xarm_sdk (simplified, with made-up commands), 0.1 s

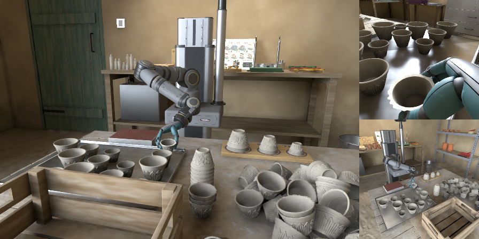R 522 9 42, 66 15 -74, 23 -97 1, 39, tips 13 11 104, 18 63 105, 3 61 105. Base. Camera 1384 247 379, -95 -21 -25, -22 98 0
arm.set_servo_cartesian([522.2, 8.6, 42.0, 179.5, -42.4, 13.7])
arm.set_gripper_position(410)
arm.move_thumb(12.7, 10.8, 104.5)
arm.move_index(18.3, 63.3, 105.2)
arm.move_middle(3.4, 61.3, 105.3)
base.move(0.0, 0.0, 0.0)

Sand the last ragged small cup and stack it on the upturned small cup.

arm.set_servo_cartesian([522.7, -18.7, 46.2, 179.6, -22.1, 28.8])
arm.set_gripper_position(252)
arm.move_thumb(13.7, 25.2, 102.5)
arm.move_index(17.9, 52.9, 103.3)
arm.move_middle(3.6, 56.1, 104.1)
